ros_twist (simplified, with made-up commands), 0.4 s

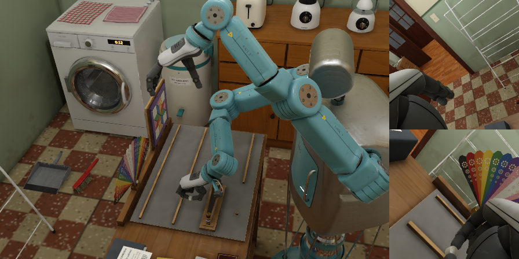R 510 -54 90, 5 -8 -100, 94 -34 8, 2, tips 18 34 106, 18 58 108, 6 44 64. L 534 51 636, 0 0 -100, -100 0 0, 96, tips 15 12 123, 21 -106 124, 4 -106 125. Base. Camera 574 944 1225, -7 -77 -63, -99 12 -4

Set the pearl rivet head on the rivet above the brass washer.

right_twist: {linear: {x: -0.111, y: 0.109, z: -0.009}, angular: {x: -0.03, y: 0.00, z: -0.04}}
right_gripper: {position: 0.001}
right_thumb: {thumb_x: 0.000, thumb_y: 0.000, thumb_z: 0.000}
right_index: {index_x: 0.000, index_y: 0.000, index_z: 0.000}
right_middle: {middle_x: 0.000, middle_y: 0.000, middle_z: 0.000}
left_twist: {linear: {x: 0.000, y: 0.000, z: 0.000}, angular: {x: 0.00, y: 0.00, z: 0.00}}
left_gripper: {position: 0.096}
left_thumb: {thumb_x: 0.000, thumb_y: 0.000, thumb_z: 0.000}
left_index: {index_x: 0.000, index_y: 0.000, index_z: 0.000}
left_middle: {middle_x: 0.000, middle_y: 0.000, middle_z: 0.000}
cmd_vel: {linear: {x: 0.000, y: 0.000}, angular: {z: 0.000}}
